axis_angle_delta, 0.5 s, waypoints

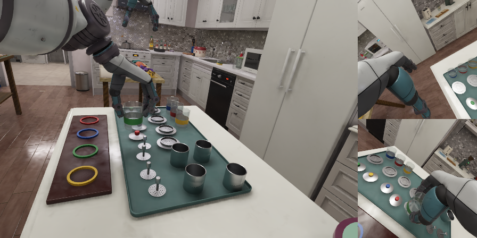R 709 -251 136, 2 0 -100, 99 13 1, 51, tips 21 21 153, 30 92 154, 6 92 155. L 819 189 384, 0 0 -100, -100 0 0, 119, tips 22 14 152, 30 -130 154, 6 -130 154. Camera 607 -798 353, 39 83 -39, 92 -38 11

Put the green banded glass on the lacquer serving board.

right position: -11.4 -0.3 -2.5; rotation: 0.01 0.05 -1.00 8.3; gripper: 3.6; thumb: 0.1 1.1 -0.1; index: 0.0 -0.7 -0.1; middle: 0.0 -0.4 -0.1
left position: 0.0 0.0 0.0; rotation: 0.93 -0.27 0.25 0.1
